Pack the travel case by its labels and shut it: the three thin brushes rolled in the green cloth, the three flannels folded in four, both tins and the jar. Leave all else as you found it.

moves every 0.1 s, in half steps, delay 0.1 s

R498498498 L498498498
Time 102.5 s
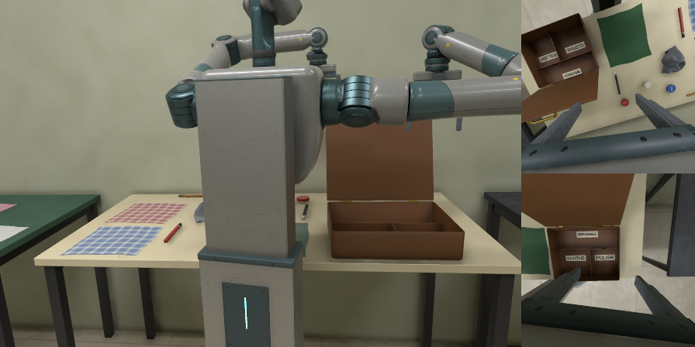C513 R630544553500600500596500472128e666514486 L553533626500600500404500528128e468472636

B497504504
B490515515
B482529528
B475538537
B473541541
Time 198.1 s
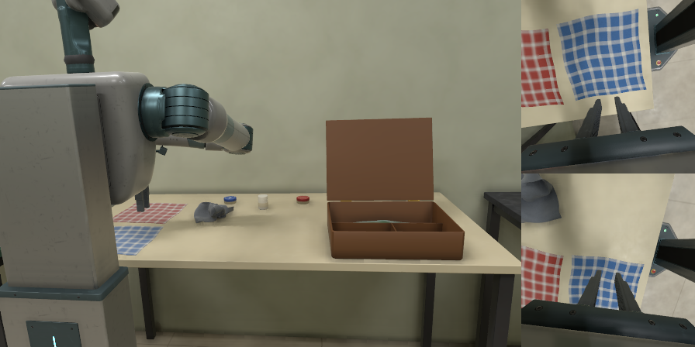C513 R393608580498600500488500401032e479548586 L337608587502600499488500401032e255515572

R506576497 L507574491
R506574497502496500500 L507574491502496500500e516538514
R504570498 L505568493
R502562498 L503562494
R502556498 L502554496
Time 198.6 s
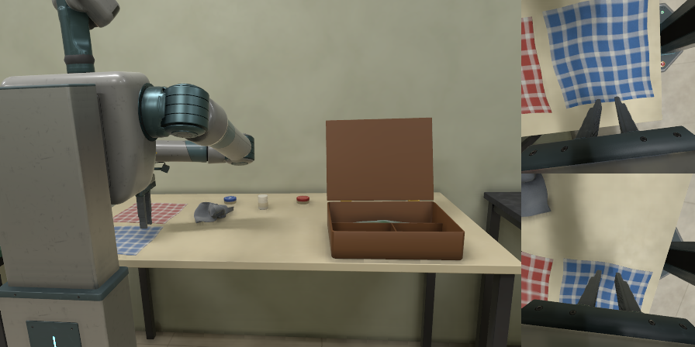C513 R394623580499600500490500400032e480557582 L338623586502600500490500400032e258524575

R500546498 L502546496
R502538498 L502538496
R502530498 L502530498
R502518498 L502518498
hold
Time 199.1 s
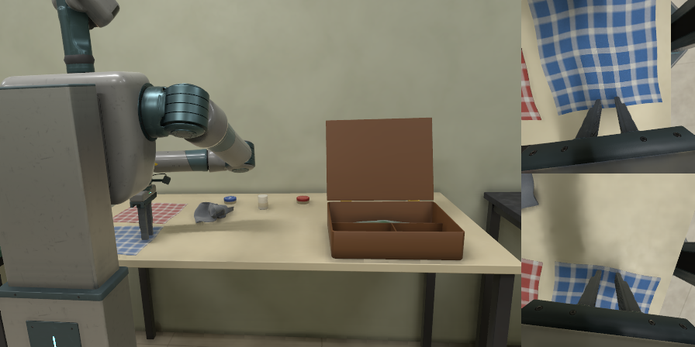C513 R394633580498600500490500400032e480562580 L338633586502600500490500400032e260530576

hold
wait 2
R502500498 L502500498
R502502498 L502504498
L502506498
R500502498 L502506498
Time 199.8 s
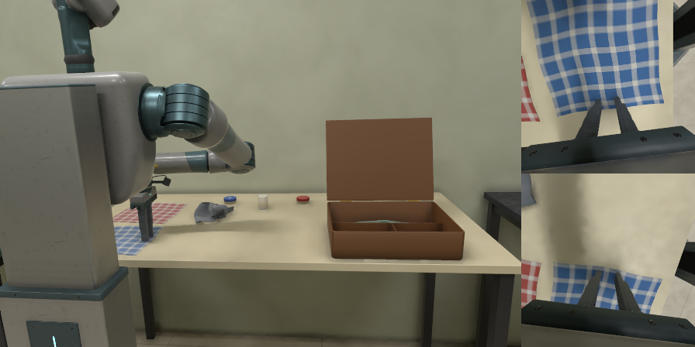C513 R394634580498600500490500400032e480563579 L338634586502600500490500400032e260531576

R500502498 L502504498
R500502498500500500496 L502504498500500502494
R502502500 L502506498
R502502500
hold
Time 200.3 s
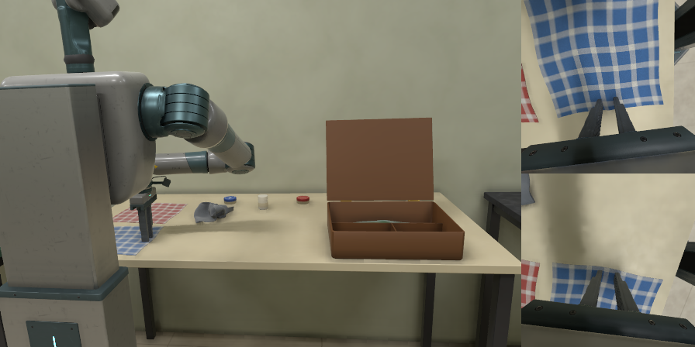C513 R394634580498600500490500400028e480564579 L338635586501600500490500400026e261531577

R502502498 L500504500
R502504498
hold
L500504498500500498505
R502502498
hold
L502504498500500500496
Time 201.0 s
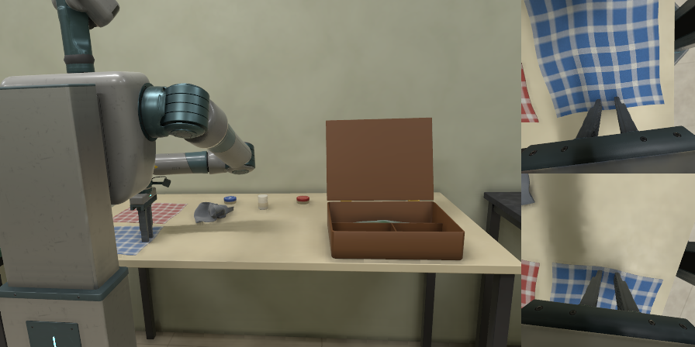C513 R394635580498600500490500400028e480564579 L338635586502600500490500400031e261531577

hold
hold
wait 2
R502504500
L502502498500500500504
R502502498
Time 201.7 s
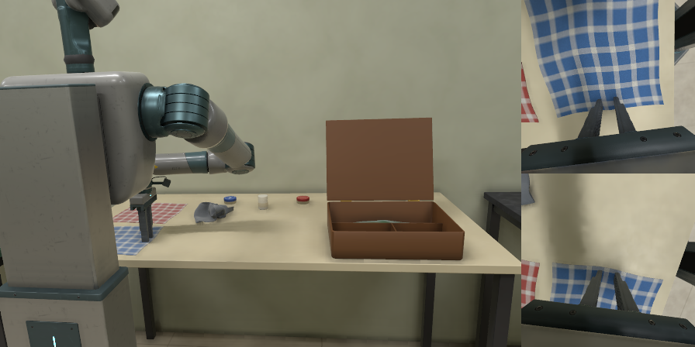C513 R394635580498600500490500400028e480564579 L338635586502600500490500400027e261531577

L500504498
L500504498500500500496
hold
hold
R502504498
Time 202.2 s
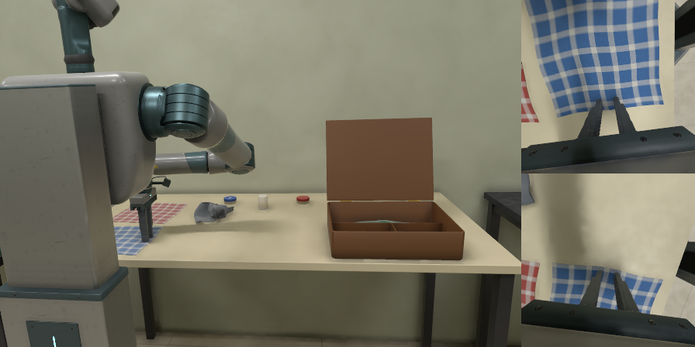C513 R394635580498600500490500400028e480564579 L338635586502600500490500400027e261531577

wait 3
L502504498500500500504
R502502500
hold
L502504498500500500496
R502504498
hold
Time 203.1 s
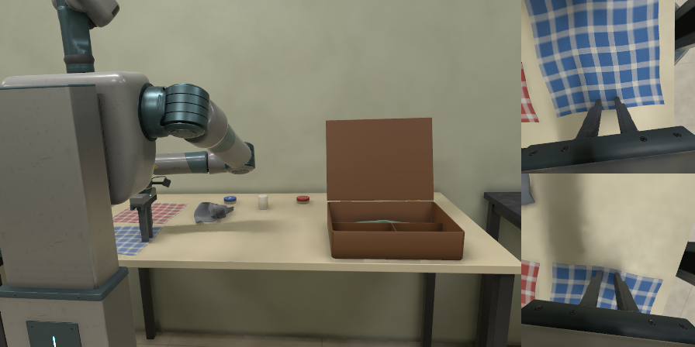C513 R394635580499600500490500400028e480564579 L338635586501600500490500400027e261531577

hold
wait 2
R502502498 L500504498500500500504
hold
L502504498500500500496
R502504498
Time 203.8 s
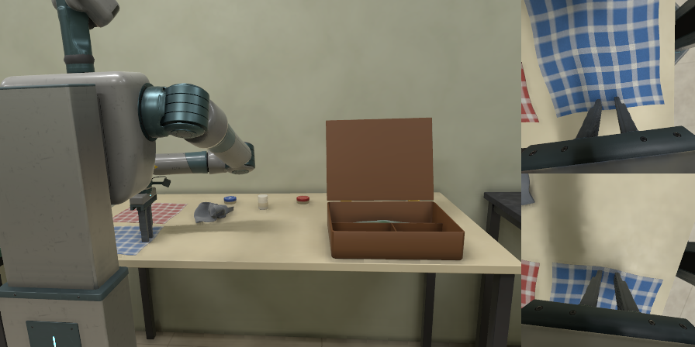C513 R394635580498600500490500400028e480564579 L338635586501600500490500400031e261531577

hold
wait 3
L502504498500500500504
hold
R502502500
L500504496500500498496
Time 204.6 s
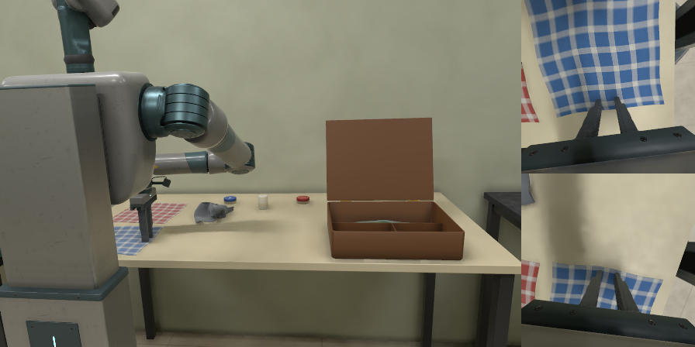C513 R394635580499600500490500400028e480564579 L338635586501600500490500400031e261531577

R502504498
hold
hold
R502502498500500500493 L502504498500500500496
hold
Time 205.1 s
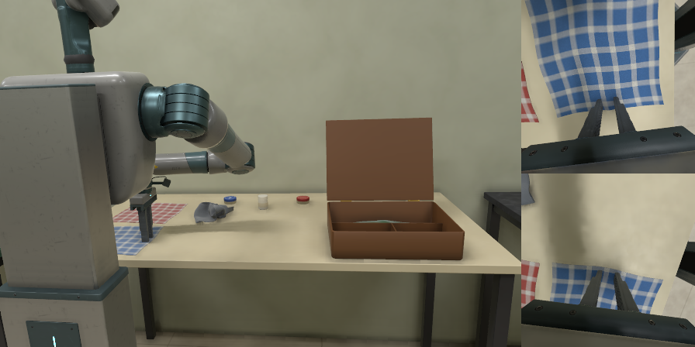C513 R394635580498600500490500400028e480564579 L338635586502600500490500400023e260531576

R502504500 L502506498
hold
R502504498500500500497 L500504498500500500495
hold
R502502498500500502496 L500504498500500500496
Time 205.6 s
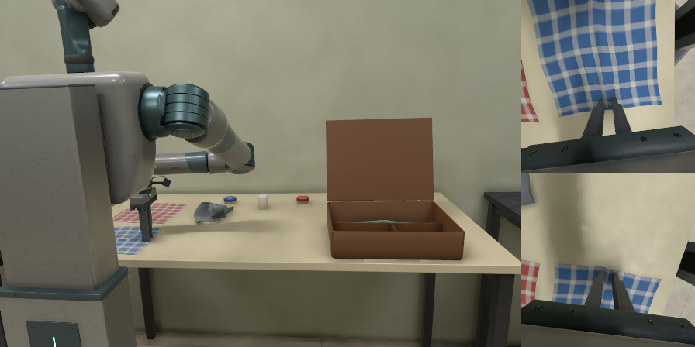C513 R394635580499600500490500400019e480564579 L338635586502600500490500400019e261531577

hold
R502504498500500500496 L500504496500500500496
hold
R502504498500500500497 L500504496500500502497
hold
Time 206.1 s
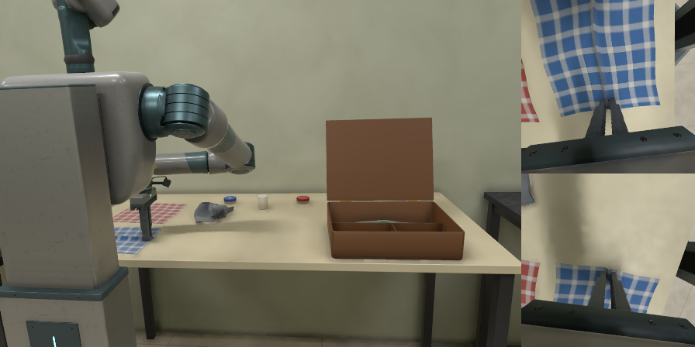C513 R394635580498600500490500400011e480564579 L338635586502600500490500400011e260531576

R502502500500500500497 L500504498500500502497
hold
L500506498
R502504498
R502504498500500500497 L500504498500500500497
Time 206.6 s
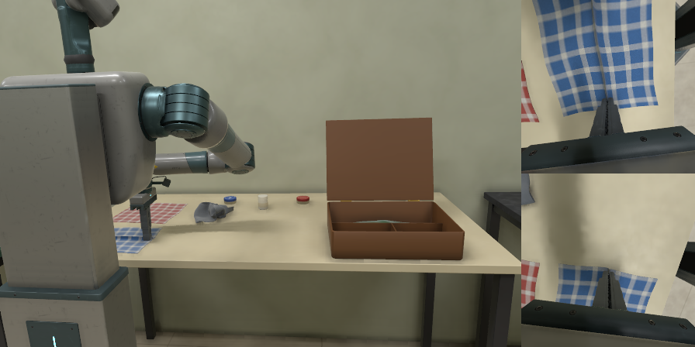C513 R394635580499600500490500400002e479564579 L338635586502600500490500400003e261531577

hold
R502502498
R502502498500500502504 L500504498500500500504
hold
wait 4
R502484498 L500484498
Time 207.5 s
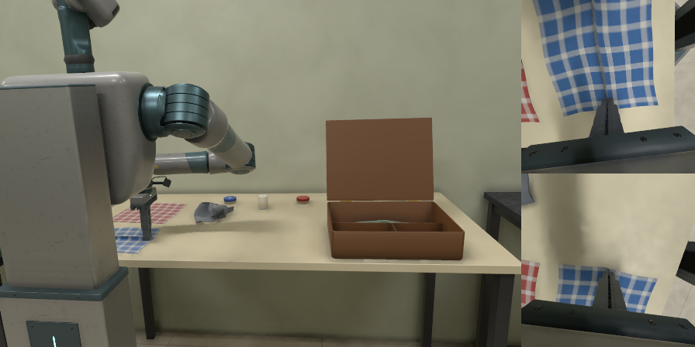C513 R394635580498600500490500400002e480564579 L338635586502600500490500400003e260531576

R502462498 L500464498
R502436500 L502438498
R502422498 L502422496498502500500
R502412498500500498500 L502412496
R502408498 L502408496e491448495
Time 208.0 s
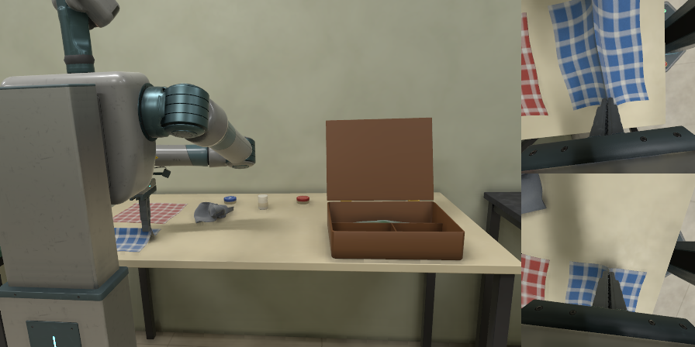C513 R394624580498600500490500400002e480559581 L338625586502600500490500401003e258527575

R504408498 L502406498
R508410495 L506408497
R527424491500502500500 L525424493
R547442487 L545442491
R561462483 L561462489500502502500
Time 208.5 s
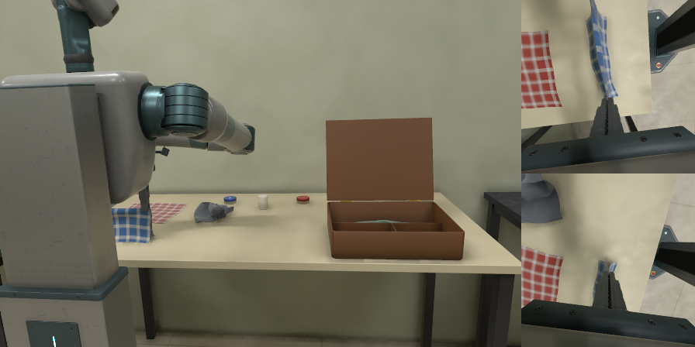C513 R396606580498600500490500401002e481548585 L340606585502600500490500401003e257517574

R565476485500502498500e539488490 L565476489500504502500e558484556
R561484483500502498500e553490486 L559484487
R551488484 L551488488
R543490487500502500500 L541490491
R533494488 L533494492500502500500
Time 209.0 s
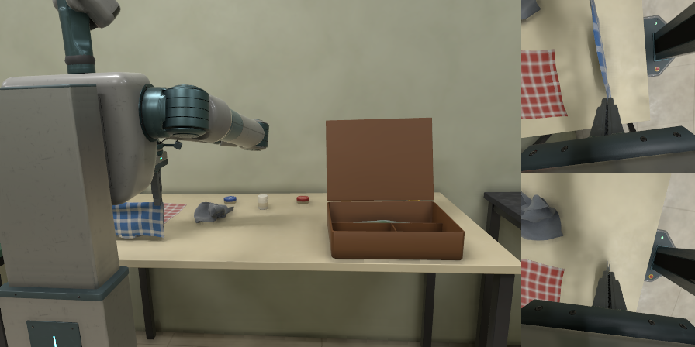C513 R408602577498600501488500401002e492545583 L352602583501600500488500401003e268514585

R523496493 L521496494
R511498495500502498500
L506498497
L502498498
R502498498500500500500
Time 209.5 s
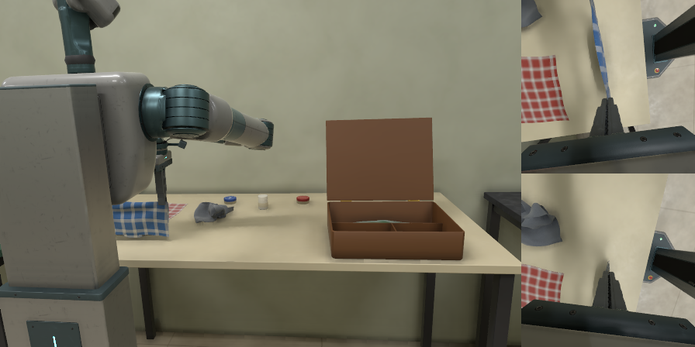C513 R412601576499600500487500401002e496544581 L355601583501600499487500401003e272514588

hold
hold
R502500498
hold
hold
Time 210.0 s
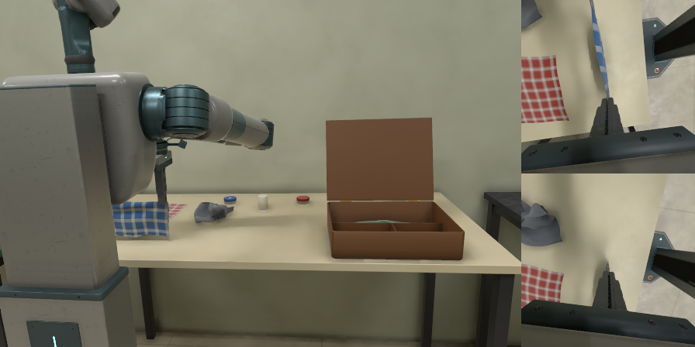C513 R412601576499600500487500401002e496544581 L356601583501600499487500401003e273514588

hold
hold
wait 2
R503504508498500500500 L503504508496500500500
R504512518494500503500 L504512520494500501500
R507520529490500503500 L505518532490500501500
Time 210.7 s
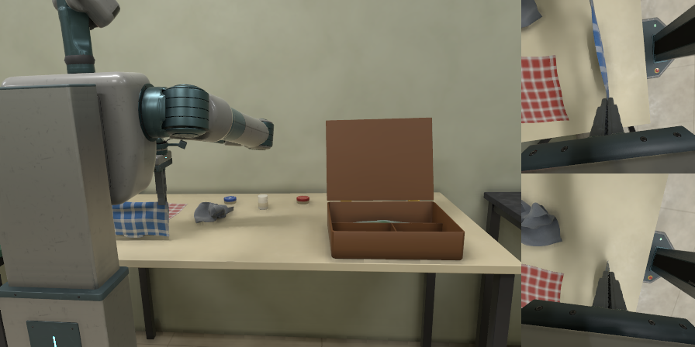C513 R412601576499600500487500401002e496545581 L355601583501600499487499401003e273514588

R508524537488500503500 L506522538488498501500
R509526541486500504500 L507524542486498502500
R509528543486500504500 L507526544486500502500
R507528546484500502500 L507528544486500502500
R507530546484500502500 L507530544484500502500
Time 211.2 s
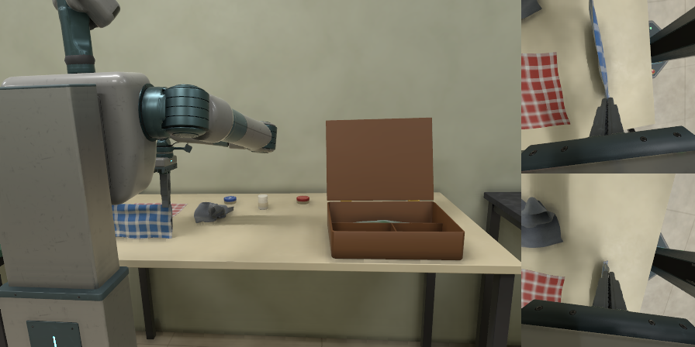C513 R413607584497599490488490401002e499547579 L357606591501599490488490401003e275516590

R507530544484500502500 L507530544484500502500
R507530544484500504500 L507530544484500502500
R507530542484500504500 L507530542482500502500
R507532542482500504500 L507532542482500504500e541518524
R506534540482500502500 L506534540482500504500
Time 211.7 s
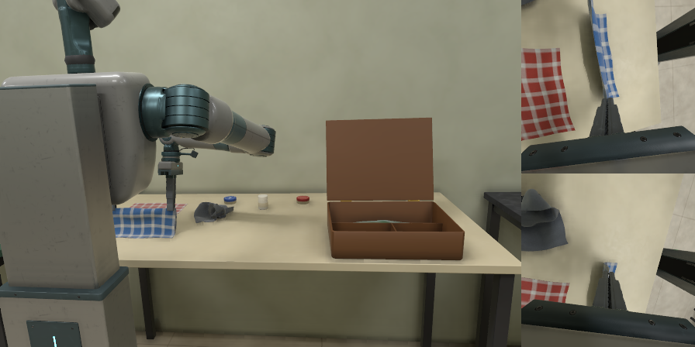C513 R414613594495597478488477403002e497550579 L358613601500597477488477403003e281521594

R506536538480500502500 L506536538482500504500
R506538536480500502500 L506538536480500502500
R506538534480500502500 L506538534480500502500
R505538530482500502500 L503538530480500502500
R507538527482500502500 L505536526482500502500
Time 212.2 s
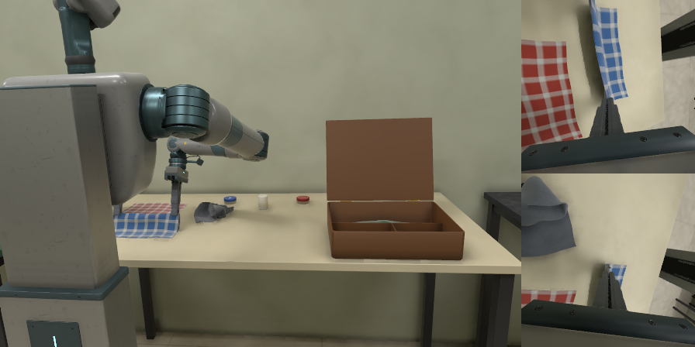C513 R415621603493593463489462408002e490554580 L359621610498593463489463408003e290527598

R504536522484500502500 L504536522484500502500
R504534518486500502500 L504532518486502504500
R503530512488498501500 L502530514488502503500
R503526510490498501500 L501526510488500503500
R503520508492500501500 L501522506490500501500
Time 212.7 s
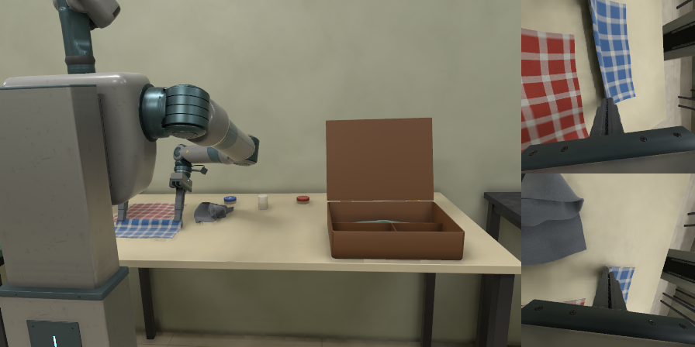C513 R416629608492587452489451413002e482557582 L360629615496587451489451413003e300534601

R503516506494500501500 L501516506
R502510502496500500500
L500504500
hold
hold
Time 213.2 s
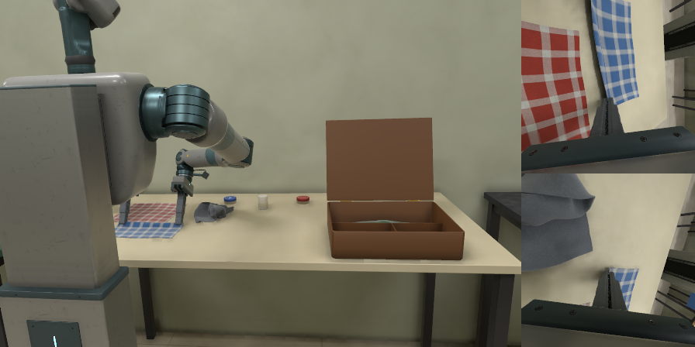C513 R416633609491585448490447416002e478559582 L360632616496585448489447416003e304538602

hold
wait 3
L500498498498500502500
hold
L500498498
hold
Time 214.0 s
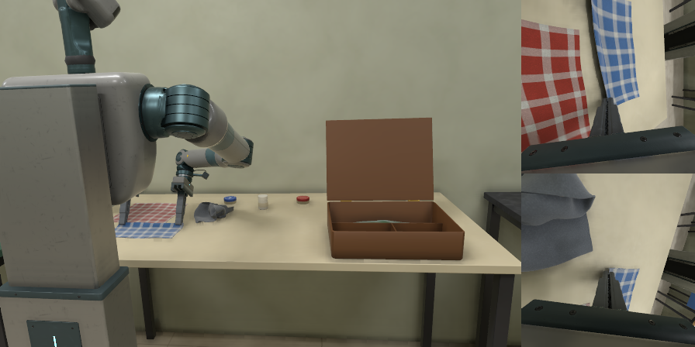C513 R416633609491585448490447416002e478559582 L360633616495585447489447416003e304538602

hold
R502498498500500500515 L500498498500500500514
R502498498500500500514
hold
hold
hold
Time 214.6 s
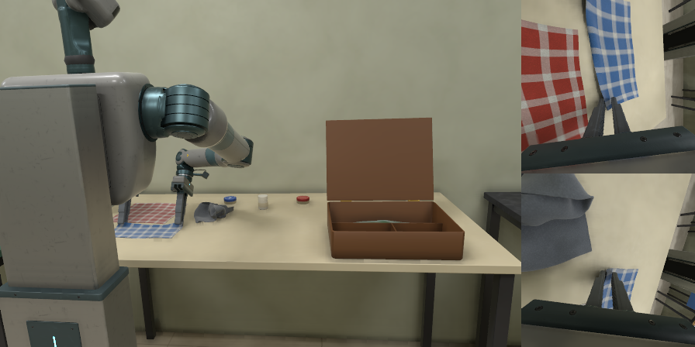C513 R416632609491585448490447416016e478559582 L359632616495584447489447416016e304538602

hold
R501490508502500500500 L501488510504500500500
R502476518504500500505 L504474520506500499505
R503458526508500499500 L505458530508502499500
R503446526512500499500 L505448528512502499500
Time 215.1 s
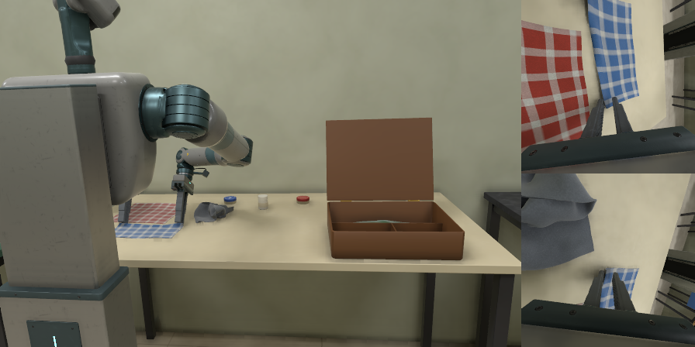C513 R416631611492585448490448415021e477558582 L360630618495585448489448415021e304537602

R502440518518500498500 L504442518518502498500
R501442506522500498500 L503442506524500495500
R500448496526500497500 L502448496526500495500e455450489
R499456490526500497505 L501454490526500495505
R499462488522500498500 L501460490524500497500
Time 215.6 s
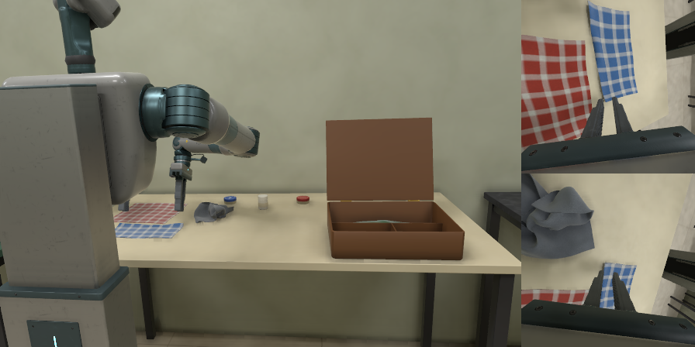C513 R416619614493592461489461409021e483551584 L360619621497592461488461409021e298528602

R501468490520500498500 L499468490520498498500
R501474492516500498500 L501474490516498498500
R501478492512500499500 L501478492512500499500
R501484494508500499500 L501484494508500499500
R500492496504500500503
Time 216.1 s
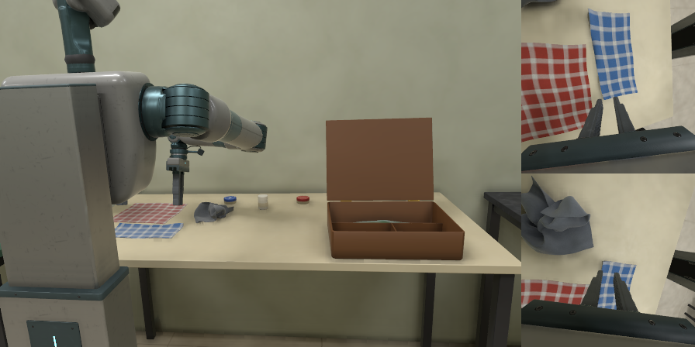C513 R416614612495596474488473404026e490546583 L360613620498597474487474404026e290521599

L500496496502500500503
R500498498500500500497
L502498498500500500495
R502498496
hold
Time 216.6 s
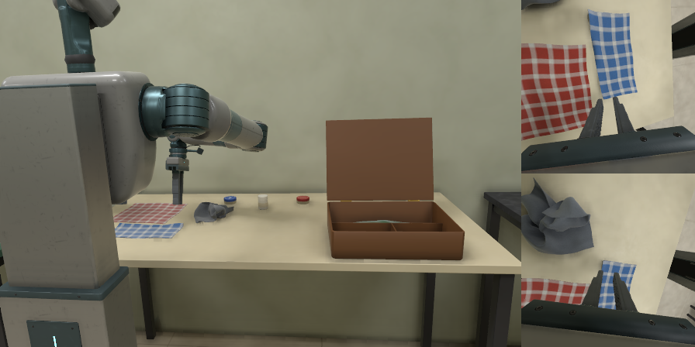C513 R416613612495597475488474404024e491546583 L360613619499597475488475404024e289520598

hold
hold
R493498495502508498504 L495496509502500500500
R487498491504518496500 L488492519504500500505
R479498488505528491500 L481488530506500499500
R474496485507534491500 L478484537508500499500
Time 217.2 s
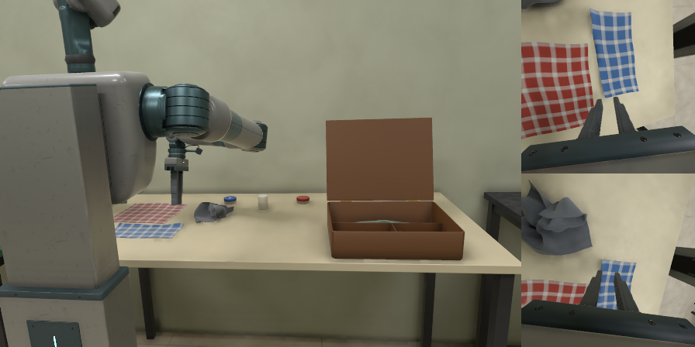C513 R414613611495597477480476405028e490546583 L358612622499597476487476404029e289520598

R470496483507538489500 L477484543508500499500
R470496483507540491505 L477482545510500499500
R470498483507542491500 L477482545510500499500
R470498483507542491503 L475482545510500499500
R470498481507542491500 L475484545510500499500
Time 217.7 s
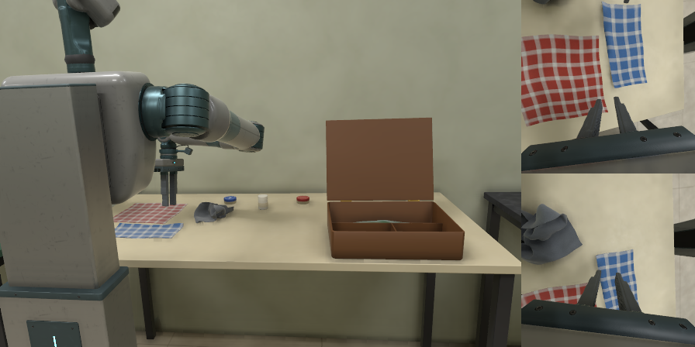C513 R408613608496598482454483413036e488546584 L354609631500598482487482402029e287518597

R470498481509542491500 L475484545510500501500
R470498481509542491500 L475484545510500501500
R470498483509542493504e484504504 L477484545510500499500e500488500
R470500483507544493500e476510505 L479486545510500499500
R470502485508544495500 L483488542508500499505
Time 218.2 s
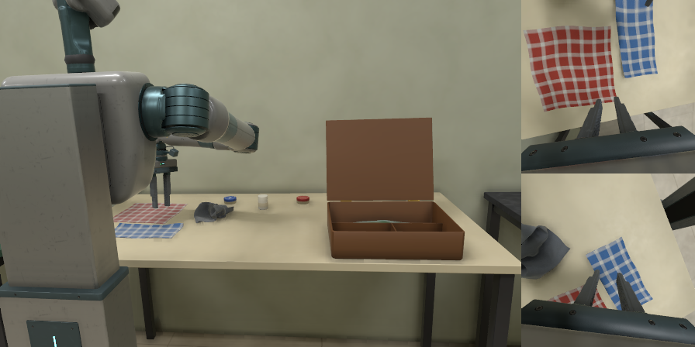C513 R401613605498599489428491431040e483547585 L348606641500599489487489401029e285517596

R472506487506544495500 L488492536506500499500
R475510489506542495500 L494494533506502499497
R475514489506542495500 L497498530506502499500
R475516491506542497500 L497500530506502501500
R475516491506544497500 L497500530506502501500
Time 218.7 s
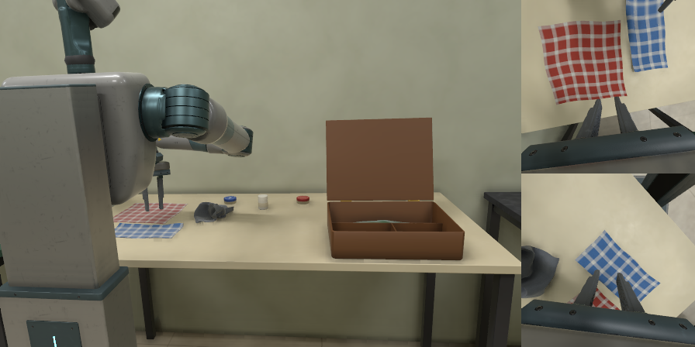C513 R395615603500600494410497457040e478550585 L346605649501600493486493401031e285516596

R475514491504544498504 L499500530506502499500
R475514491504544498500 L499500528506502499500
R477514490504544500500 L499500528506502499504
R477514490506542499497 L499500528506502499500
R477516490506540499500 L499500528506502499497
